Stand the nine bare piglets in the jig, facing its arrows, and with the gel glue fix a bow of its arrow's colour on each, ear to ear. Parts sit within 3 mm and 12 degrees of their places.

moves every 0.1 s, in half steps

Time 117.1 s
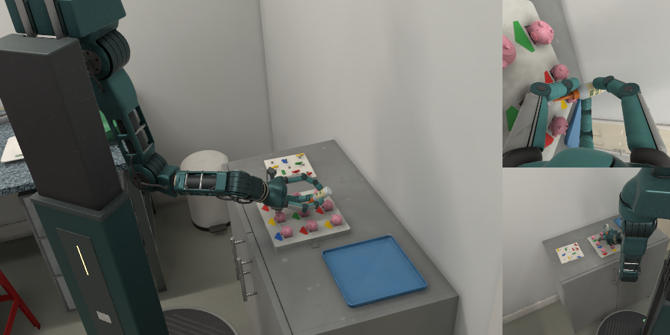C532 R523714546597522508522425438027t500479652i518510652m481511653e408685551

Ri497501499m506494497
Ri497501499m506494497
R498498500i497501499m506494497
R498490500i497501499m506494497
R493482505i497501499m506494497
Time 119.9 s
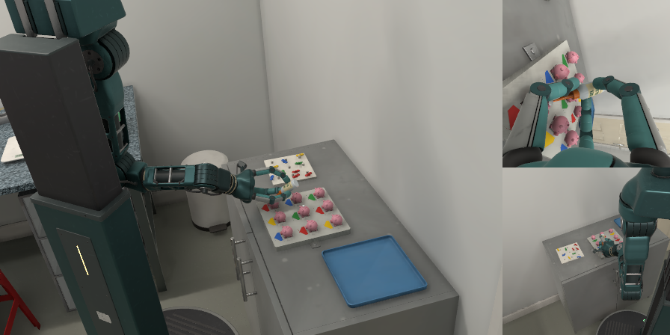C532 R501714558597522508522425437027t500479652i518510652m481511653e385685558

R506482503i497501499m506494497
R530482512i497501499m506494497
R553488519i497501499m506494497
R566494523i497501499m506494497
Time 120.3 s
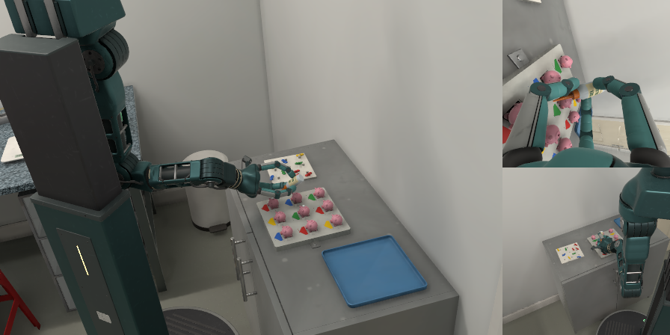C532 R507711561597522508522425437027t500479652i518510652m481511653e390685557

R564498524i497501499m506494497
R545506518i497501499m506494497
R523512509i497500499m506494497
R506508503i497500500m506494497
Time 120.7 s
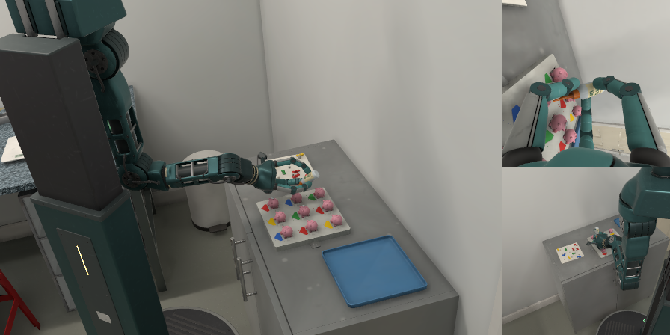C532 R517712564597522508522425437027t500479652i518511652m481511653e399686555

Ri497500500m506494497
Ri497500499m506494497
Ri497501499m506494497
Ri497501499m506494497
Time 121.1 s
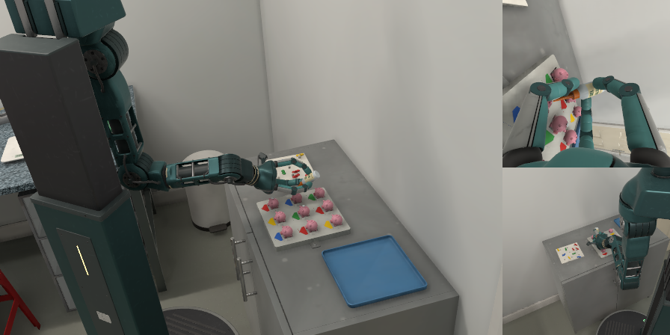C532 R517712564597522508522425437027t500479652i518510652m481511653e399686555

R503504495i497501499m506494497
R507508491i497501499m506494497
R509510491i497501499m506494497
R509508493i497501499m506494497
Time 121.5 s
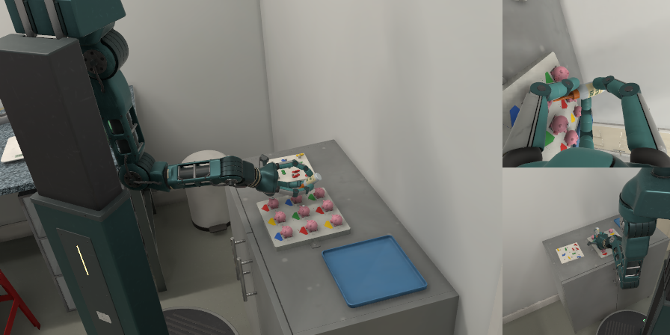C532 R518713563597522508522425437027t500479652i518510652m481511653e400686555

Ri497501499m506494497
R502502500i497501499m506494497
Ri497501499m506494497
Ri497501499m506494497
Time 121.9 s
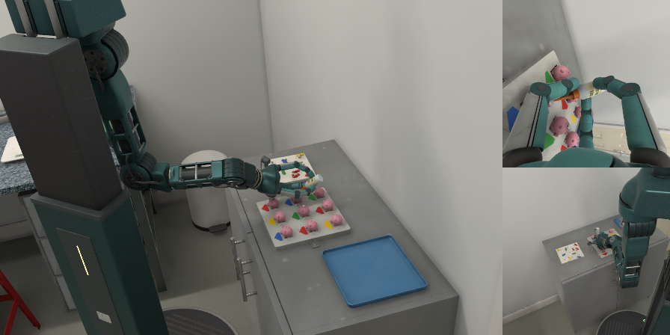C532 R519714563597522508522425437027t500479652i518511652m481511653e401686555

R498498500i497500499m506494497
R500488500i497500500m506494497
R499476496502502500500i497500500m506494497
R497472476516514502500i497500499m506494497
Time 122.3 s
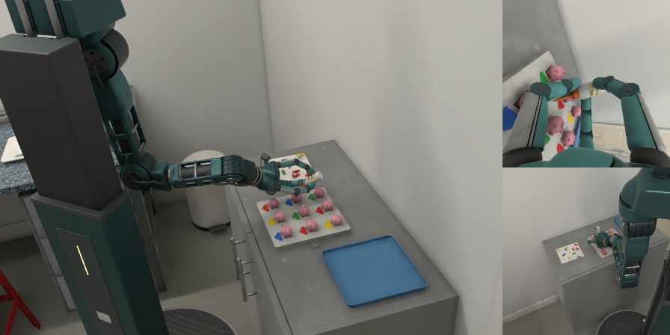C532 R519711562597522507521427435027t500479652i518510653m481511653e401686555

R492478453535528503500i497501499m506494497
R490484427553542505500i497501499m506494497
R489490407564550508500i497501499m506494497
R488496397570552509500i497501499m506494497
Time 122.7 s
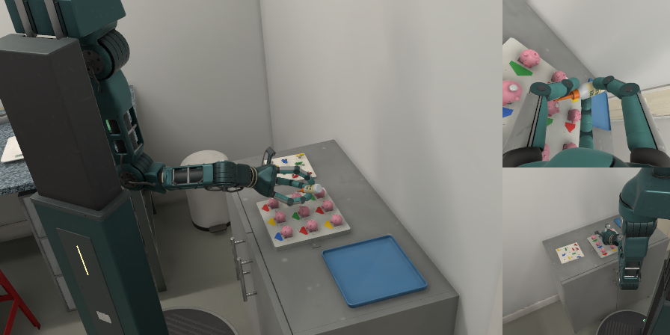C532 R517708545595528486499459409027t500479652i518510652m481511653e398686555

R488498395574552508500i497501499m506494497
R489498392575552504500i497501499m506494497
R489498392575550502500i497501499m506494497
R487498393577548500500i497501499m506494497
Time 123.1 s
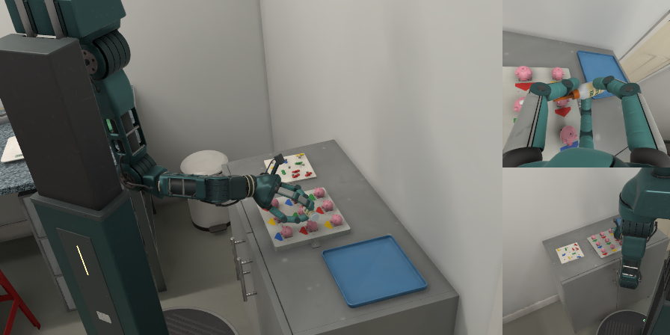C532 R514708521586544473464512407027t500479652i518510652m481511653e400686554

R487498391578546497500i497501499m506494497
R487498391580544493500i497501499m506494497
R487498389580542491500i497501499m506494497
R487500391582538491500i497500500m506494497
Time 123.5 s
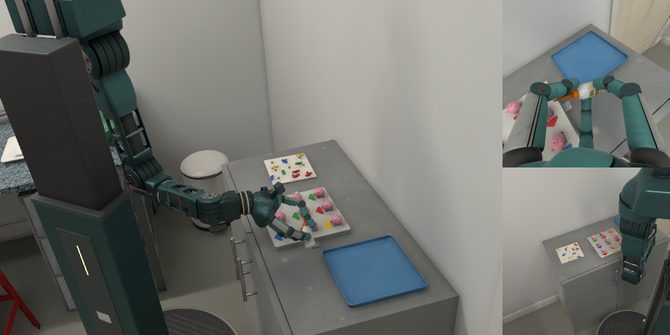C532 R511708498580556477442560445027t500479652i518511652m481511653e406685548

R487506393583536489500i497500500m506494497
R489520403583532489500i497500499m506494497
R490534415584528493500i497501499m506494497
R494548438578522495500i497501499m506494497
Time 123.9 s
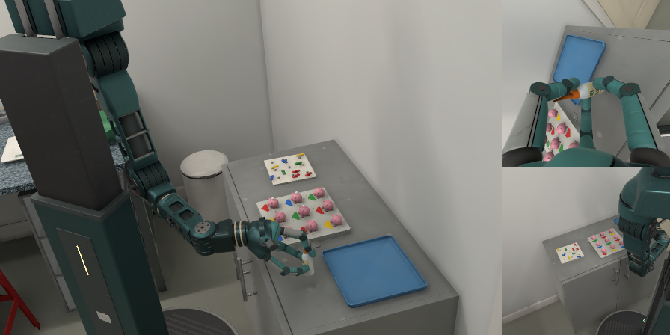C532 R509713479581559496441581504027t500479652i518510652m481511653e412682536

R495552460568518499500i497501499m506494497
R496544482551512501500i497501499m506494497
R499528494531506502500i497501499m506494497
R500514500514504500500i497501499m506494497
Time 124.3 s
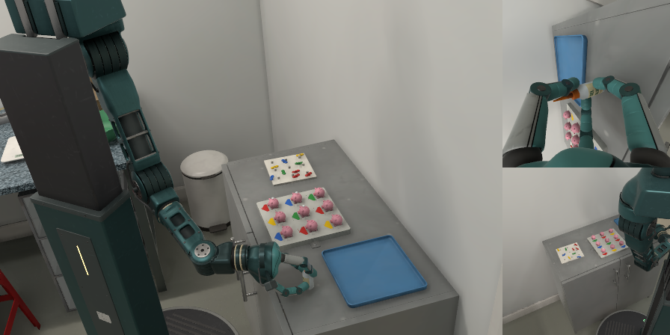C532 R508721475581558510443574534027t500479652i518510652m481511653e416679527

Ri497501499m506494497
Ri497501499m506494497
Ri497501499m506494497
R500502500i497500499m506494497
R498506502i497500499m506494497
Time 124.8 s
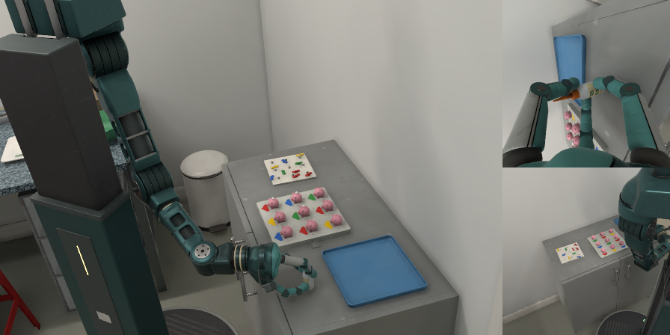C532 R508722475581558509443574535027t500479652i518511652m481511653e416679527

R499512504500500498500i497500500m506494497
R498514502i497500500m506494497
R500512500t500502499i498500499m505496498
R500506500t500501500i499500500m502499500
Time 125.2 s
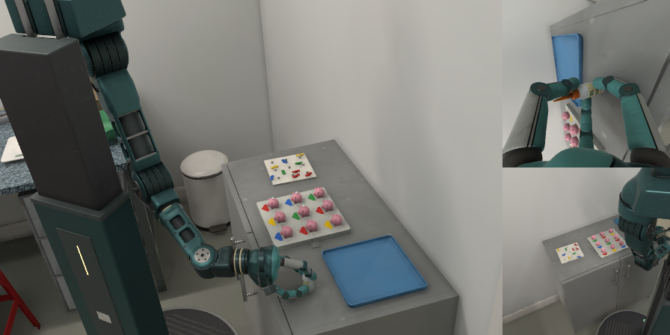C532 R508724476582557509444575535027t500479652i518510653m480511653e417678527

Rt500499500i501500500m499500500
Rt500499500i502501500m499501500
Rt500498500m498501500
Rt500497500i503502500m498501500
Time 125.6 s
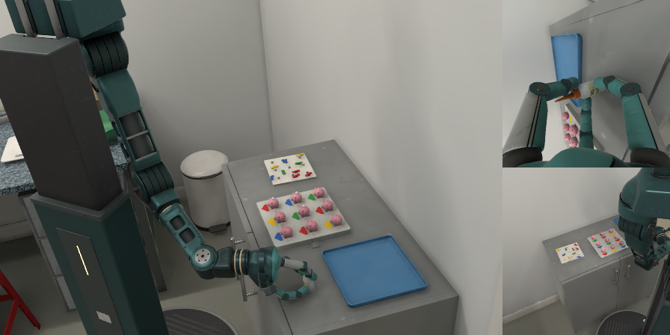C532 R508725476582557509444575535030t500477653i519511652m479512654e417678527

Rt500494500i506503500m495503499
Rt500489500i510506500m491505499
Rt500489500i510506500m491505499
Rt500493500
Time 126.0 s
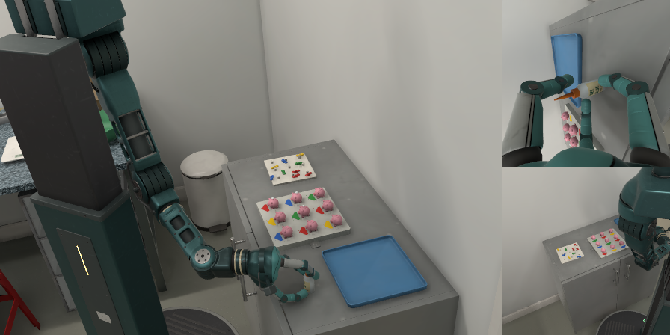C532 R508725476582557509444575535050t500466653i528516652m471517653e417678527

Ri503502500
hold
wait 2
R498492498t500495500i505503500m495503500
R495478497t500490500i509505500m492505500
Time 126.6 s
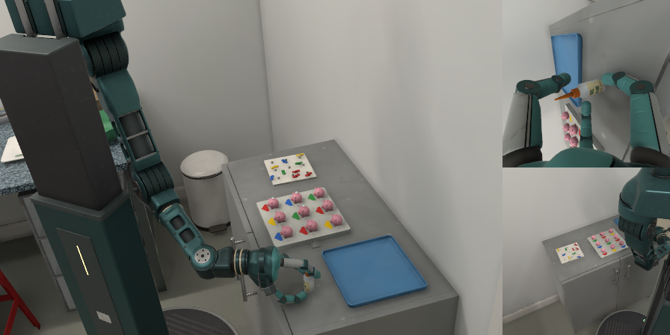C532 R508724476582557509444575535059t500463653i532519653m467519652e417679527

R483462496
R471446494
R461440493
R463442493
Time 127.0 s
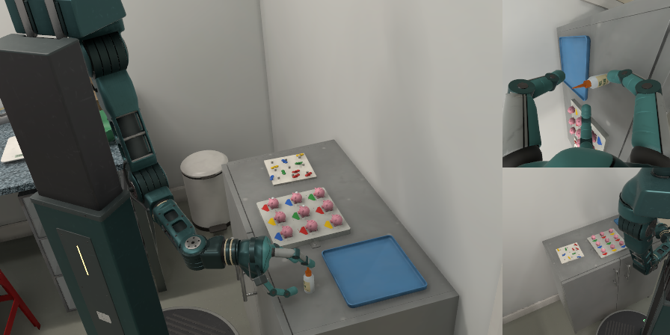C532 R502714474582557509444575535075t500454653i540523653m461523652e412681531

R471458496
R484474498
R492488499
hold
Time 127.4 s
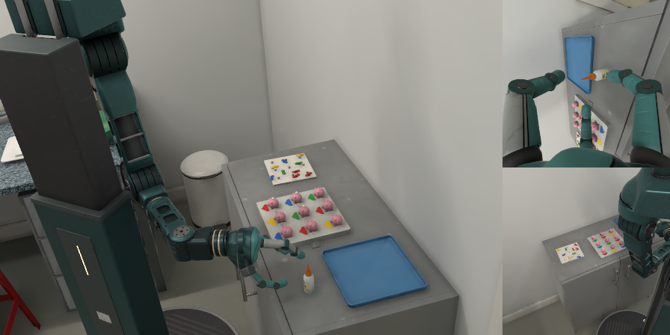C532 R498707474582557509444575535075t500454653i540523652m461523652e410682533

R500500500
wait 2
Rt500494501i505503501m495503501
Rt500482503i516509503m484509503
Rt500474502i526515501m474515501
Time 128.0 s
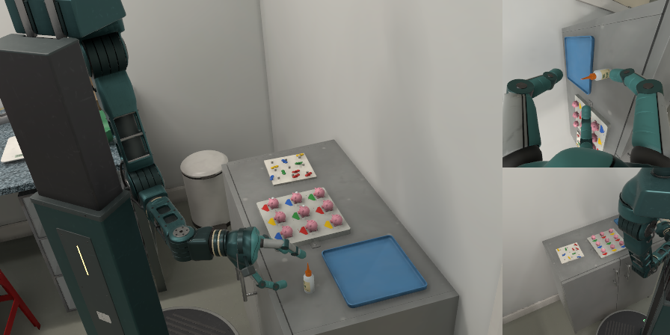C532 R498707474582557509444575535090t500446654i546527654m454526654e410682533

Rt500473499i526515498m473515498
Rt500482498i518510497
Rt500487497m491505498
hold
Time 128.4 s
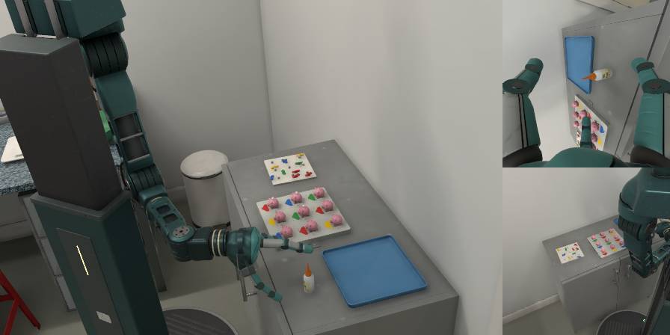C532 R498707474582557509444575535148t500418653i572542653m428541652e410682533

hold
R500488502500498500500t500504500i499499500m502499500
R501478510496498501500t500515500i494496500m507496500
R501478536493492505500i490494500m511494500
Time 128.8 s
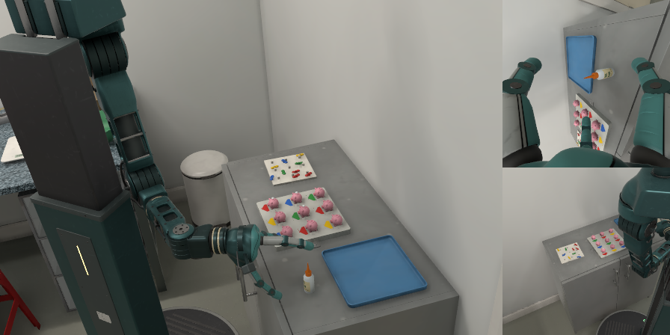C532 R498705474581557509443575534144t500421653i570541653m430540653e410682533

R501486568489486510500t500510500i490494500m510494500
R503492594487482512500t500505500i491495500m510494500
R505494608488480514500t500504500i491495500m510494500
R505496612488478516500t500504500i490494500m510494500
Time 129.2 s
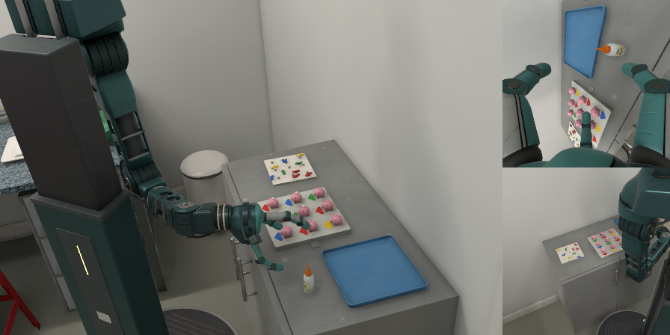C532 R499703493575565513434572520116t500433653i558533653m444532653e406684543

R505498612490476517500t500506500i490495500m510494500
R505500612490476517500t500507500i490494500m510494500
R505500612490476517500t500508500i490494500m510494500
R505498614490474515500t500508500i490494500m510494497
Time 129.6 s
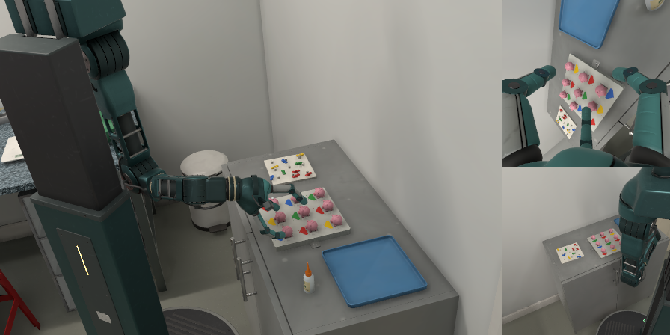C532 R499703517563575519423564502092t500441653i545526653m456525653e403685550

R505498614490474515500t500508500i490494495m510494493
R505498612490474515500t500508500i490494490m510494488
R505498612490474515500t500509500i490494486m511494487
R505498612490472514500t500512494i490494489m510494491
